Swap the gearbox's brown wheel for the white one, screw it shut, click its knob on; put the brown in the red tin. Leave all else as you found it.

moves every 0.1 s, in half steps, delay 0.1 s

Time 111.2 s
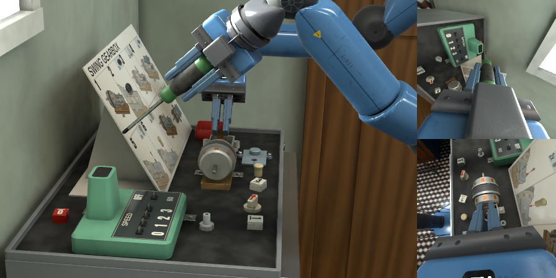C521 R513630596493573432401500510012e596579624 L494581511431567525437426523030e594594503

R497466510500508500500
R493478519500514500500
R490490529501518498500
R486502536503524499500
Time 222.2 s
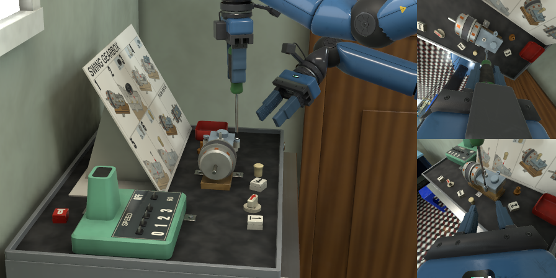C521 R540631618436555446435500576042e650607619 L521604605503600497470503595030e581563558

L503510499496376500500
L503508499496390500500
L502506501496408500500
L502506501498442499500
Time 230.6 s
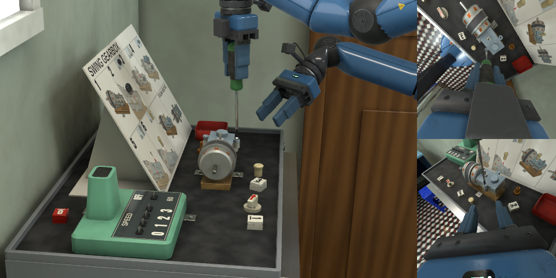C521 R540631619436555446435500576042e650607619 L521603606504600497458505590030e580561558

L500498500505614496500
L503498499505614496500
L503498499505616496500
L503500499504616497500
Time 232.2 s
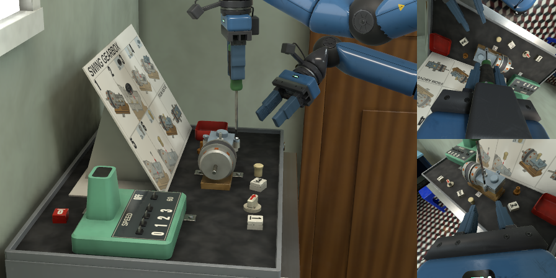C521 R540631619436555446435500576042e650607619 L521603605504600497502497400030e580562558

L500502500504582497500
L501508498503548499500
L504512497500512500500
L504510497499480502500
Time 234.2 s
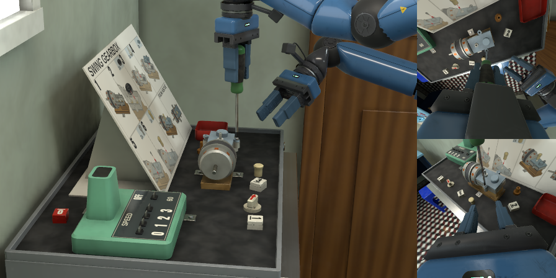C521 R540631618436555446435500576042e650607619 L522604605503600497561500580030e581563558

L503512499495384502500
L503512499495382502500
L504512497496382500500
L502512496497384501500
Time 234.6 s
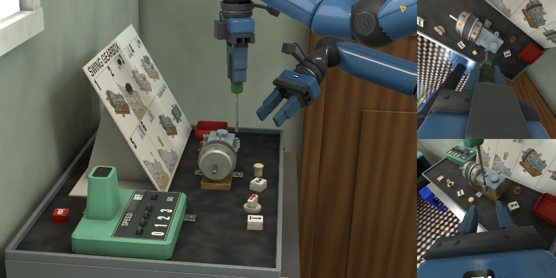C521 R540631618436554446435500576042e650607619 L522604605503600497476504597030e581563558

L504510497496386500500
L503508499496396500500
L502508501496416500500
L502506501498452499500
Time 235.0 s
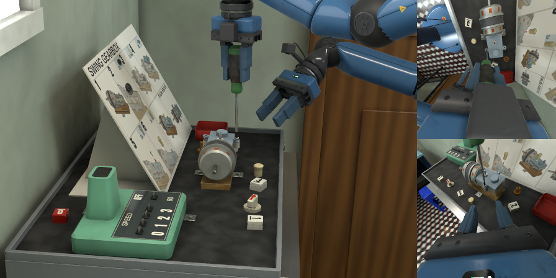C521 R540631618436555446435500576042e650607619 L521604605503600497412504547030e580563558

L503506499498482499500
hold
hold
L500498500501504498500
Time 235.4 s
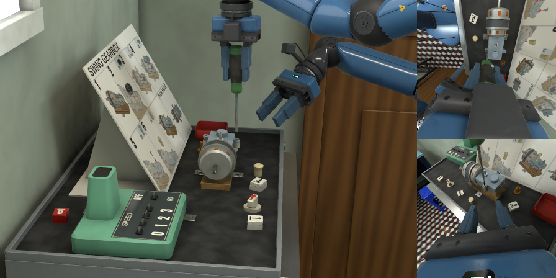C521 R540631619436555446435500576042e650607619 L521604605503600497404504527030e580562558

L500490500501510498500
L499488502501520498500
L499492502501536498500
L502496501504568497500
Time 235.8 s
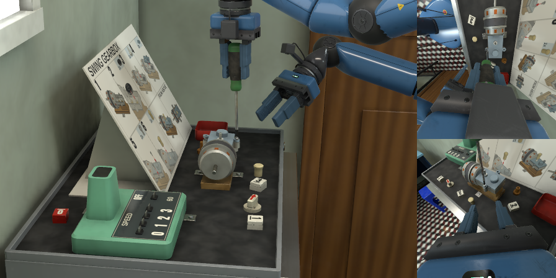C521 R540631619436555446435500576042e650607619 L521603605504600497407505535030e580561558

L503498499504594497500
L501500498504606497500
L500498500505612496500
L500498500505616496500
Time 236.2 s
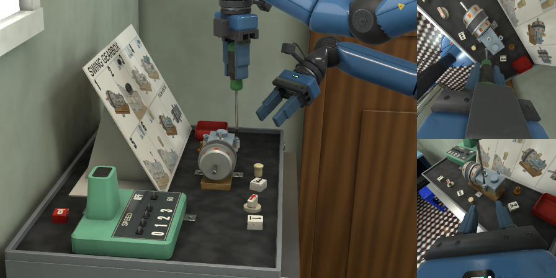C521 R540631619436555446435500576042e650607619 L521603605504600497457505590030e580561558

L500500500505614496500
L502500501505614496500
L502498501505616496500
L503498499505616496500
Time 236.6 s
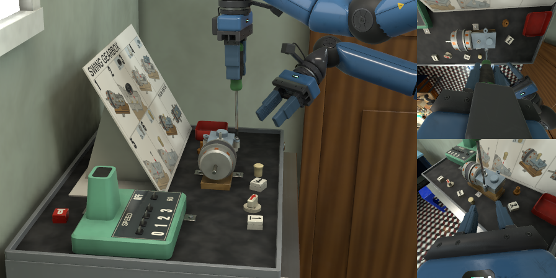C521 R540631619436555446435500576042e650607619 L521603606504600497543501590030e580561558

L501498498505614496500
L501500498506616496500
L501500498506616496500
L501500498504614497500
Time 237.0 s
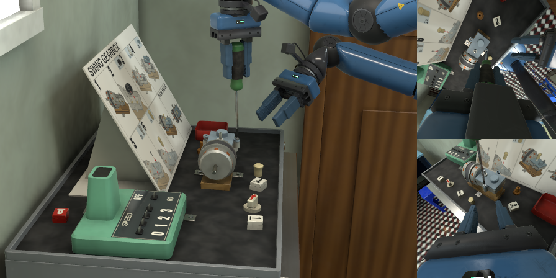C521 R540631619436555446435500576042e650607619 L521603605505600497597496523030e580561558

L500498500504614497500
L502498501505616496500
L502498501505616496500
L500498500506616496500
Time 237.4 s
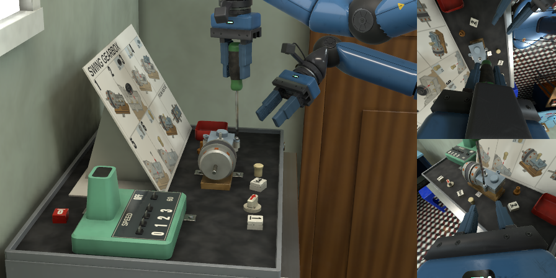C521 R540631619436555446435500576042e650607619 L522603605505600496579494439030e580561558

L501498498506616496500
L499500497505614496500
L500500500504612497500
L500498500504600497500
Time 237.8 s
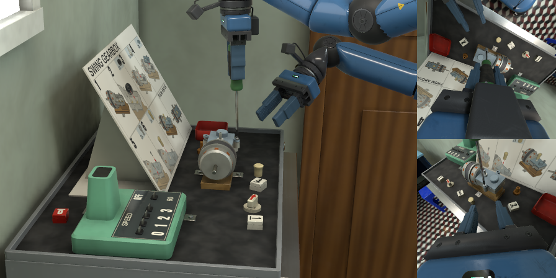C521 R540631619436555446435500576042e650607619 L521603605505600496502496400030e580561558

L501502498504582497500
L501508498503548499500
L503512499500512500500
L503510499500482500500
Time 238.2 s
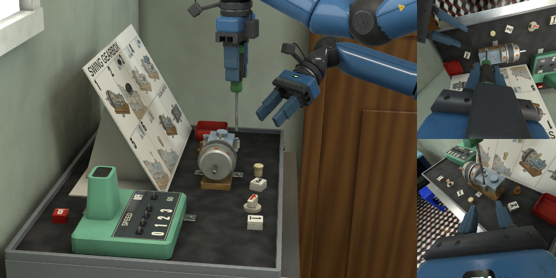C521 R540631619436555446435500576042e650607619 L521604605504600497454499411030e580562558

L504510497497456501500
L504512497497426501500
L504510497495404502500
L504512497495392502500
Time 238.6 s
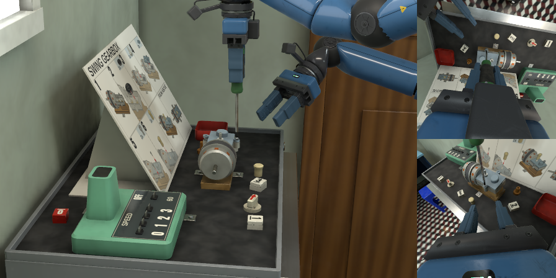C521 R540631618436554446435500576042e650607619 L522604605503600497495497400030e580563558

L504512497495384502500
L504512497495382502500
L503512499495382502500
L503512499496384500500
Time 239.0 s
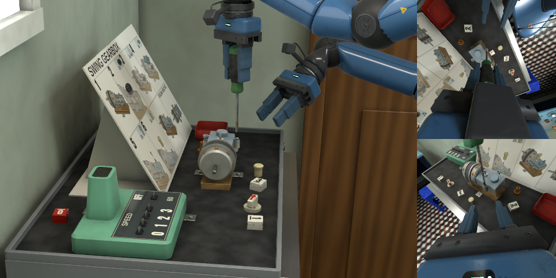C521 R540631618436554446435500576042e650607619 L522604605503600497573496432030e581563558

L501512498496384500500
L501512498496382500500
L503512499495382502500
L503512499495384502500
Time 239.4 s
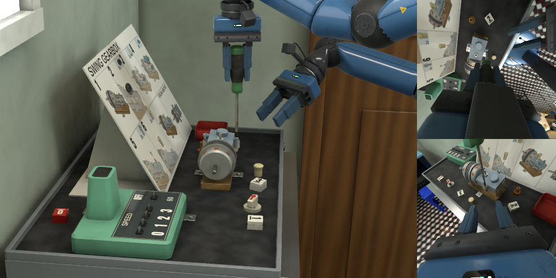C521 R540631618436555446435500576042e650607619 L522604605503600498599497514030e581563558

L503512499496382500500
L501512498496382500500
L503512499496384500500
L503512499496384500500
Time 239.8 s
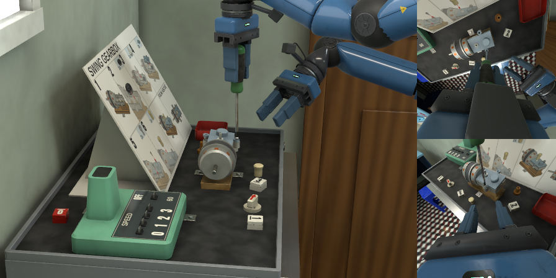C521 R540631618436555446435500576042e650607619 L522604605503600497552501586030e581563558

L503512499495382502500
L504512497495382502500
L504512497496382500500
L502512496496384500500
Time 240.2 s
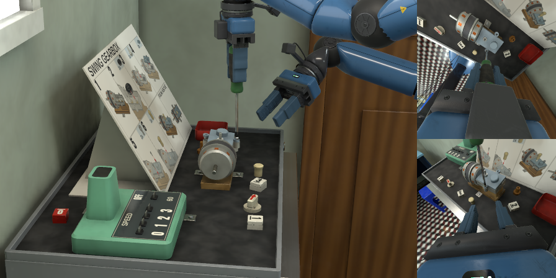C521 R540631618436554446435500576042e650607619 L522604605502600497465504594030e581563558

L501510498496386500500
L503508499496398500500
L503506499496416500500
L503506499498450499500
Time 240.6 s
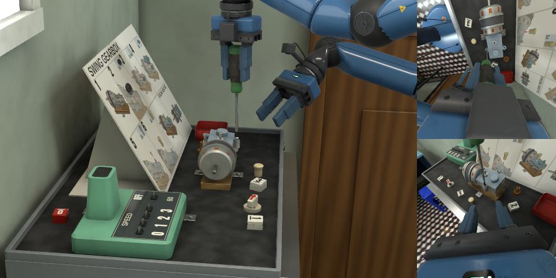C521 R540631618436555446435500576042e650607619 L521604605503600497409504540030e580562558

hold
hold
hold
L500498500499502497500
L499490502499508497500
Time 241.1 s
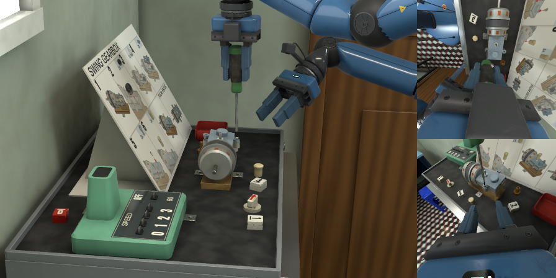C521 R540631618436555446435500576042e650607619 L521604605503600497404504527030e580562558

L499488502501522498500
L500492500503538499500
L502496501503566499500
L502498501504594497500
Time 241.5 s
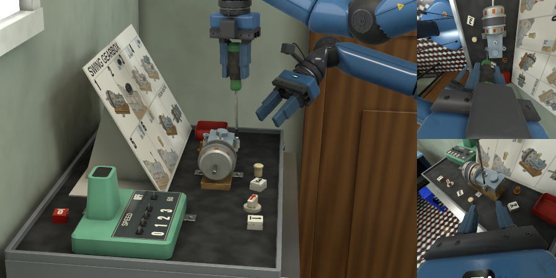C521 R540631619436555446435500576042e650607619 L521603605504600497410505543030e580561558

L500498500505608496500
L500498500505612496500
L500500500505614496500
L502500501504616497500
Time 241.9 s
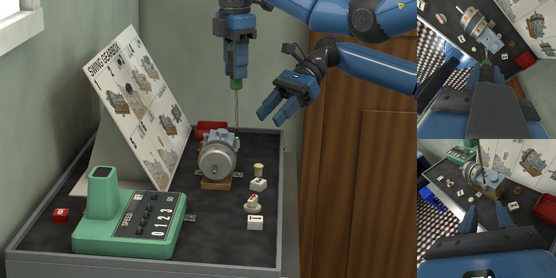C521 R540631619436555446435500576042e650607619 L521602605504600497468504594030e580561558

L503498499504616497500
L503498499505614496500
L501498498505614496500
L500498500505616496500
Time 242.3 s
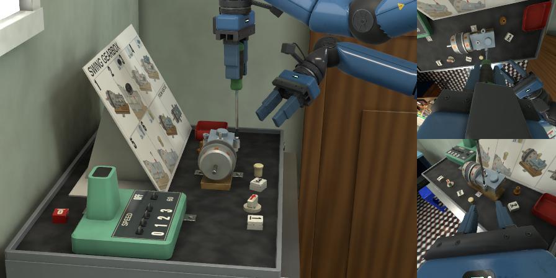C521 R540631619436555446435500576042e650607619 L521602606504600497553501585030e580561558

L500500500505616496500
L500500500505614496500
L503500499505614496500
L503498499506614496500
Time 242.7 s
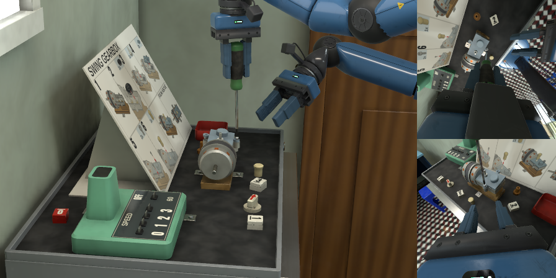C521 R540631619436555446435500576042e650607619 L521603605505600497599496512030e580561558

L501498498506616496500
L501498498504616497500
L500498500504614497500
L500500500505614496500
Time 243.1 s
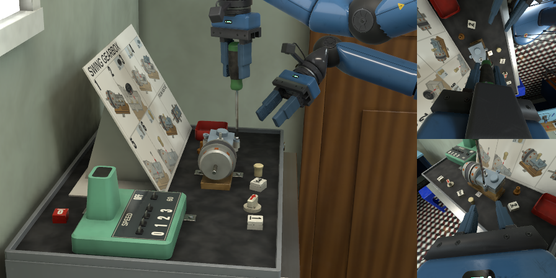C521 R540631619436555446435500576042e650607619 L521602605504600496571494430030e580561558

L500498500505616496500
L500498500506614496500
L500500500506600496500
L501502498504582497500
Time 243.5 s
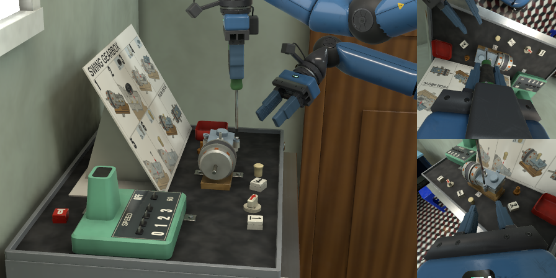C521 R540631619436555446435500576042e650607619 L521602605504600497491497400030e580561558

L501508498501548498500
L503512499500512500500
L504510497499480502500
L504510497499456502500
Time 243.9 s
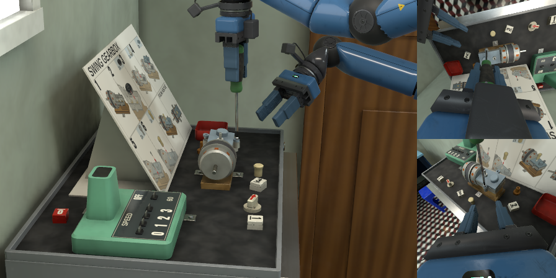C521 R540631619436555446435500576042e650607619 L521604605504600496454499411030e580562558

L504510497497428501500
L504510497496404500500
L504512497495390502500
L503512499495384502500
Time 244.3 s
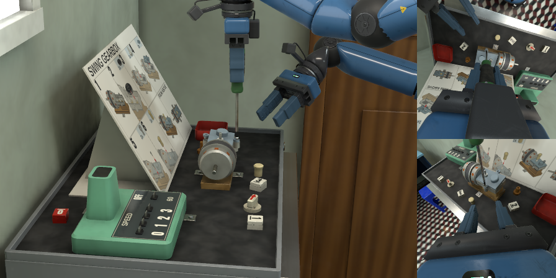C521 R540631618436555446435500576042e650607619 L522604605503600497504497400030e580563558

L503512499495384502500
L503512499495384502500
L503512499496382500500
L501512498496382500500
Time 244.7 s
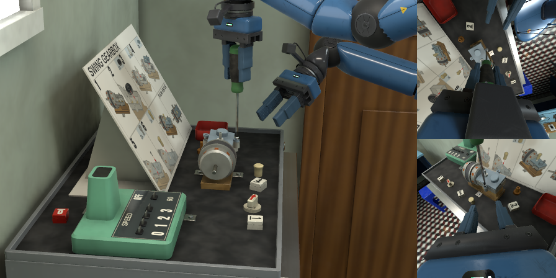C521 R540631618436554446435500576042e650607619 L522604605503600497580496440030e581563558

L503512499496384500500
L503512499495384502500
L503512499495382502500
L501512498495382502500
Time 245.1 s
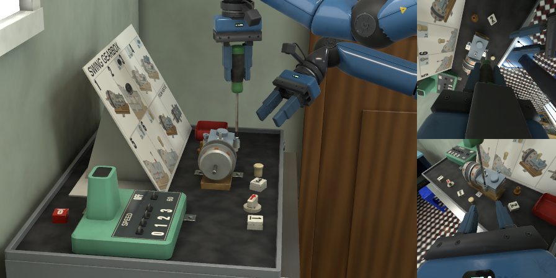C521 R540631618436555446435500576042e650607619 L522604605503600497597498524030e581563558

L501512498496384500500
L502512496496382500500
L504512497496382500500
L503512499496384500500
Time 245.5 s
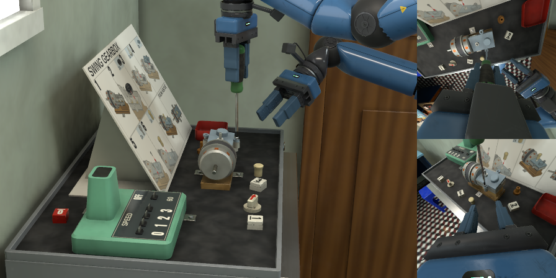C521 R540631618436555446435500576042e650607619 L522604605503600497542501591030e581563558

L503512499495384502500
L504512497495382502500
L504512497496382500500
L501510498496384500500
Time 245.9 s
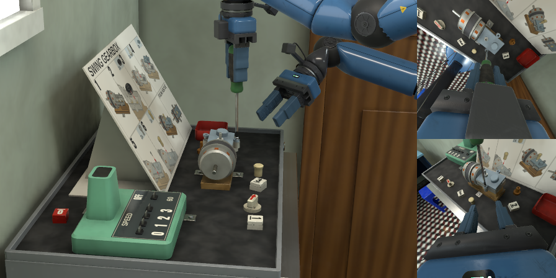C521 R540631618436555446435500576042e650607619 L522604605502600497456504590030e581563558

L501508498496398500500
L501506498496416500500
L503506499497450501500
L503506499
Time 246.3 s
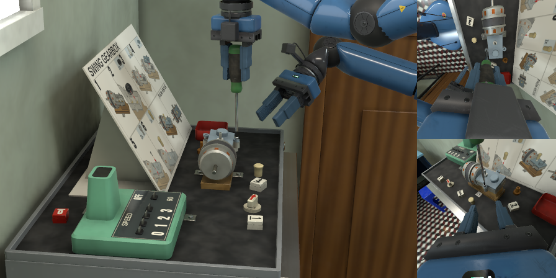C521 R540631618436555446435500576042e650607619 L521604605503600497406504534030e580562558

hold
hold
L500498500499502497500
L497490501499508497500
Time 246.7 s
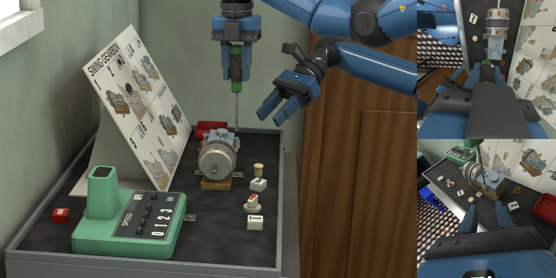C521 R540631619436555446435500576042e650607619 L522604605503600497404504527030e580562558

L499488502501522498500
L500492500503538499500
L503496499504566497500
L503498499504594497500
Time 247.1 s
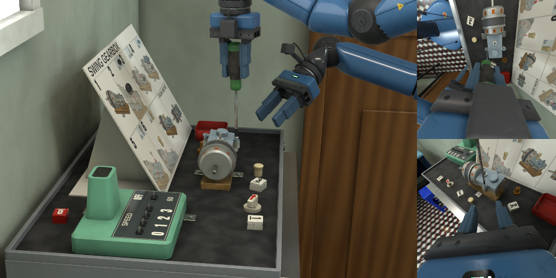C521 R540631619436555446435500576042e650607619 L521602605504600497410505544030e580561558

L500498500504608497500
L499498502505612496500
L499498502505614496500
L502500501505614496500
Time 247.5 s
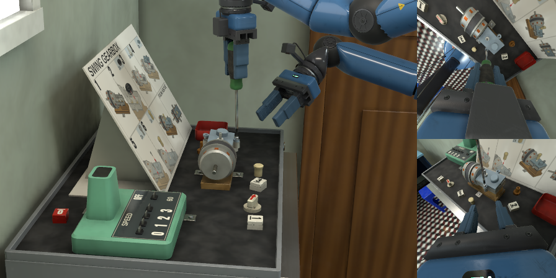C521 R540631618436555446435500576042e650607619 L521602605504600497458504590030e580561558

L503500499505614496500
L503498499505616496500
L503498499504616497500
L501498498504614497500
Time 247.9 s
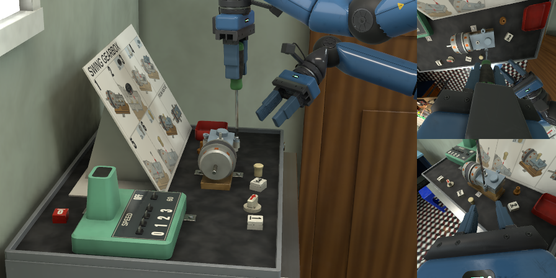C521 R540631619436555446435500576042e650607619 L521602606504600497553500585030e580561558

L500500500505614496500
L500500500505616496500
L501498498505616496500
L501498498505614496500
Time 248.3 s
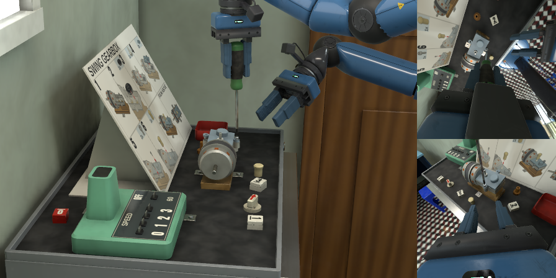C521 R540631619436555446435500576042e650607619 L521602605504600497599496512030e580561558

L501498498506614496500
L501500498506616496500
L500500500504616497500
L500498500504614497500
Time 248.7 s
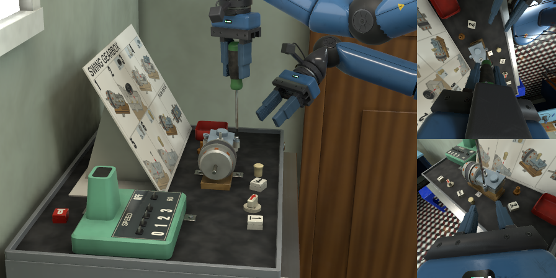C521 R540631619436555446435500576042e650607619 L521602605505600497579495439030e580561558

L500498500505614496500
L500500500505612496500
L500500500505600498500
L501502498504582497500
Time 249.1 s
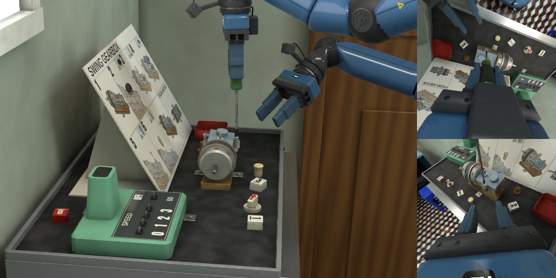C521 R540631619436555446435500576042e650607619 L521602605504600496492497400030e580561558

L503506499501548498500
L503510499500512500500
L504510497500482500500
L504510497499456502500
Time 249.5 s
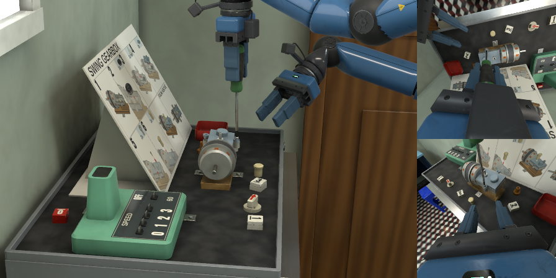C521 R540631619436555446435500576042e650607619 L521604605504600496455499411030e580562558

L504512497497426501500
L504510497495404502500
L503512499495392502500
L503512499495386502500
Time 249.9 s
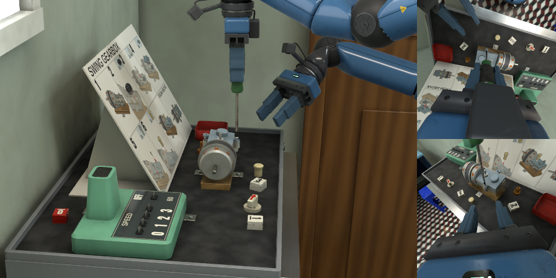C521 R540631618436554446435500576042e650607619 L522604605503600497505497400030e581563558

L504512497495382502500
L502512496495382502500
L501512498496384500500
L501512498496382500500
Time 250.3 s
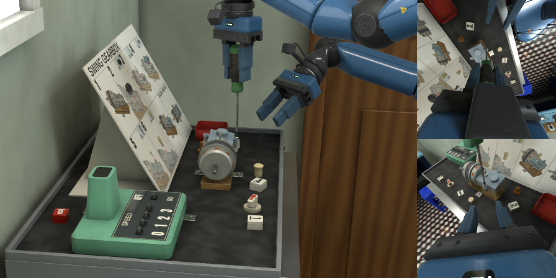C521 R540631619436554446435500576042e650607619 L522604605503600497580496440030e581563558

L503512499495382502500
L503512499495384502500
L503512499495382502500
L501512498496382500500
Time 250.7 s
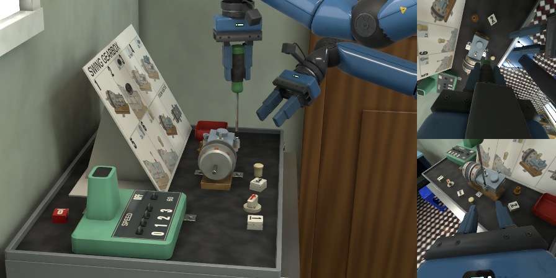C521 R540631618436555446435500576042e650607619 L522604605503600498597498525030e581563558

L501512498496384500500
L501512498496384500500
L503512499495382502500
L504512497495382502500
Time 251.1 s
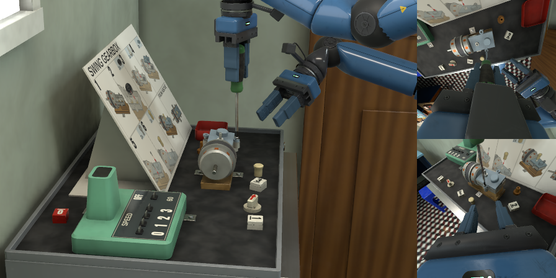C521 R540631618436555446435500576042e650607619 L522604605503600497542501591030e580563558

L504512497495382502500
L502512496496384500500
L502512496496384500500
L501510498495386502500
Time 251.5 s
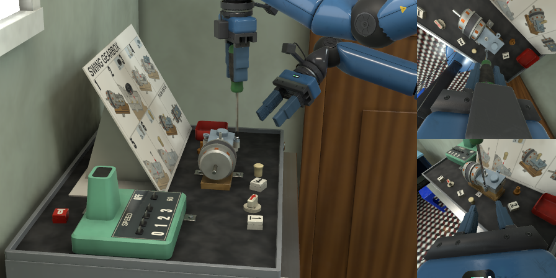C521 R540631619436554446435500576042e650607619 L522604605503600497455504589030e580563558

L501508498495396502500
L501506498497416501500
L501506498498452499500
L501506498498482499500
